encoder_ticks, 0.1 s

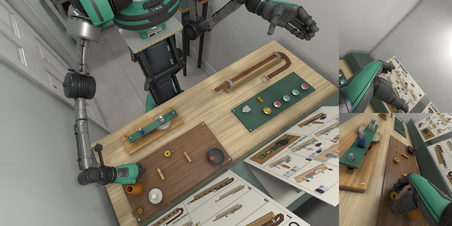R joints 42 41 -25 43 84 -80 -91, 510 -407 15, -1 -1 -100, 35 94 -2, 24, tips 15 27 125, 23 65 126, 6 66 126, -10 40 67, -21 39 60. L joints 3 -1 16 140 19 -55 74, 486 260 391, 80 -60 -5, -60 -80 -2, 96, tips 15 12 123, 21 -106 124, 4 -106 125, -13 -107 122, -28 -104 102. Torso joints 398. Base. Camera 684 -247 770, -40 14 -91, 51 86 -9
2529,2512,1759,2534,3001,1135,1014,24,15,27,125,23,65,126,6,66,126,-10,40,67,-21,39,60,2077,2034,2232,3643,2268,1422,2888,96,15,12,123,21,-106,124,4,-106,125,-13,-107,122,-28,-104,102,398,0,0,2048

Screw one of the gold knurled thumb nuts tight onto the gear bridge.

2529,2512,1759,2534,3001,1135,1014,7,15,27,124,23,63,126,6,60,126,-10,40,67,-21,39,60,2077,2034,2232,3643,2268,1422,2888,96,15,12,123,21,-106,124,4,-106,125,-13,-107,122,-28,-104,102,398,0,0,2048
